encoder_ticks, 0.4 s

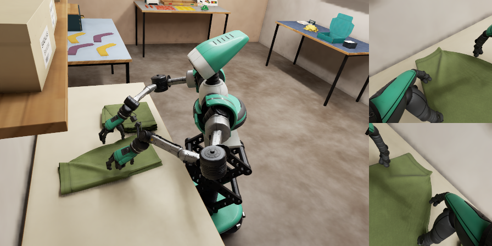R joints 84 11 -79 87 -136 73 -128, 556 109 865, 1 -1 -100, 91 41 1, 86, tips 15 -3 124, 24 97 125, 6 97 125, -10 40 66, -21 39 60. L joints 122 87 -124 131 47 -56 84, 482 295 866, 11 -20 -97, -93 -37 -3, 86, tips 15 4 124, 23 -97 125, 6 -97 125, -10 -40 66, -21 -39 59. Torso joints 197. Base. Camera 276 1220 1748, -6 -83 -56, -100 1 9
3001,2178,1147,3040,499,2874,591,86,15,-3,124,24,97,125,6,97,125,-10,40,66,-21,39,60,3437,3040,638,3533,2580,1407,2999,86,15,4,124,23,-97,125,6,-97,125,-10,-40,66,-21,-39,59,197,0,0,2048

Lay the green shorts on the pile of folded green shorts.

3003,2170,1145,3028,496,2871,590,86,15,-3,124,24,97,125,6,97,125,-10,40,67,-21,39,60,3433,3055,637,3542,2576,1416,2991,86,15,4,124,23,-97,125,6,-98,125,-10,-40,66,-21,-40,58,197,0,0,2048
